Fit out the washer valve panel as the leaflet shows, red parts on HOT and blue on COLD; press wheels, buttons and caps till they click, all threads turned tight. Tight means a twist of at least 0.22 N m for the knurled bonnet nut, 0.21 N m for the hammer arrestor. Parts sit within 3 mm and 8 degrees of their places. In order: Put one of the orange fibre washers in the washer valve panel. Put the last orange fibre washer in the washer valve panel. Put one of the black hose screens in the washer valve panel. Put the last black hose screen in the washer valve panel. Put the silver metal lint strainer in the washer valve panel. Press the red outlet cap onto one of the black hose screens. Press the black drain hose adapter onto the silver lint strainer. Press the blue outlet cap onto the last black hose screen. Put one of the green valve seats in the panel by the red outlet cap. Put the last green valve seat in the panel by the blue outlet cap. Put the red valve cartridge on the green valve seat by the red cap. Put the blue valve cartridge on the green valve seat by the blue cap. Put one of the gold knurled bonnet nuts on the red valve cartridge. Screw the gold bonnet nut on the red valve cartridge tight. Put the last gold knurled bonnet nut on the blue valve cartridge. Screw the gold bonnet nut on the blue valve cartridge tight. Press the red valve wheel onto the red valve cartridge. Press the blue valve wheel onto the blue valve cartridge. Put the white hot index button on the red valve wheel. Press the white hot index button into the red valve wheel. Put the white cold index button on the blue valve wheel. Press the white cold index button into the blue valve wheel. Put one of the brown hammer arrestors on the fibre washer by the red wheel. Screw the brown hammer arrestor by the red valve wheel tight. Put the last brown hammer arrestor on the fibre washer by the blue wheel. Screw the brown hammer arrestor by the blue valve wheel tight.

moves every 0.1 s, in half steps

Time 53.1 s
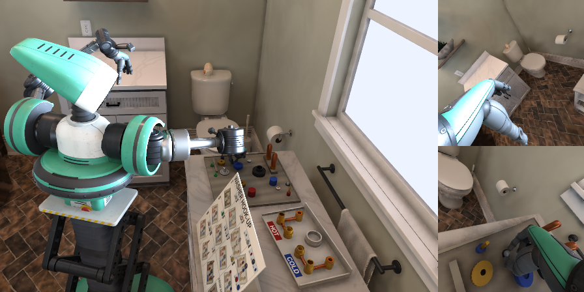C534 R532766609500600500571500570007t515532624i516563625m506544574r490540565l479539559e520677517 L403664615500600499480499402096t515512623i521394624m504394625r487393622l472396602e327661580

Rt499499501i499500501m500500501r500500501l500500501
Rt499498501
Rt500499500i500501500m500500502r500500501l500500501
Rt501508498i501492498m500500498r500501498l500500498
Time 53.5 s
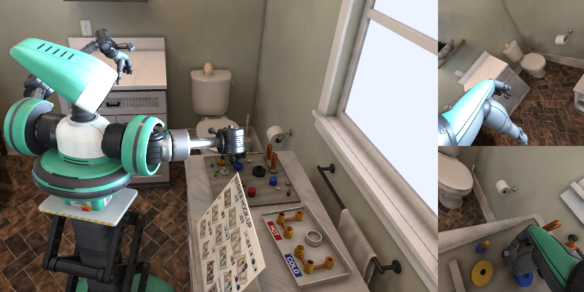C534 R532766609500600500571500570006t515532624i515562626m506543574r490540566l479539560e520677517 L403664615500600499480499402096t515512623i521394624m504394625r487393622l472396602e327661580

Rt501512497i502488496m500500497r500500497l501500497
Rt500500501i500498501m500500501r500500501l501500501
Rt500499500i500500499m500500502
Rt501504498i501496498m500500499r500501500l500501500
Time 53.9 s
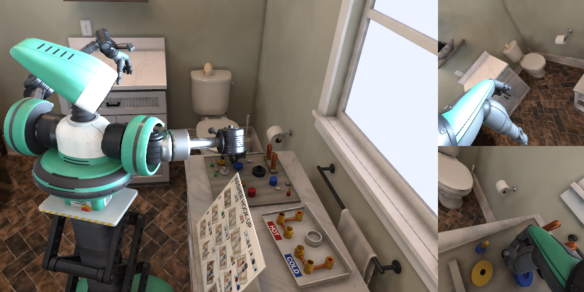C534 R532766609500600500571500570002t515534624i516559625m506543573r490540565l479539559e520677516 L403664615500600499480499402096t515512623i521394624m504394625r487393622l472396602e327661580

Rt501510497i501492497m500500497r500500497l500500497
Rr500500497
Rm500500497r500500497l501500498
Ri501492498m500500497r500500497l501501498
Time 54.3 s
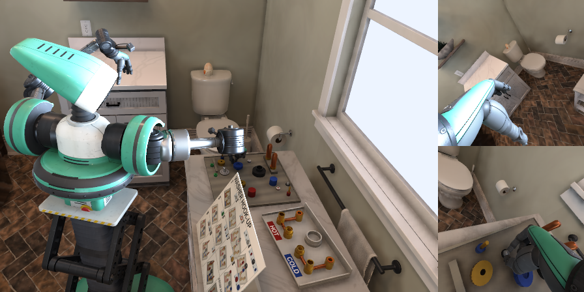C534 R532766609500600500571500570000t516536624i516558624m507544571r490541563l479539556e520677516 L403664615500600499480499402096t515512623i521394624m504394625r487393622l472396602e327661580

Rt500509497m500500497l501501498
R500496498i501491497m500500497r500500497l500500498
R502476492500502500500m500500497l500500498
R507452480500508500500
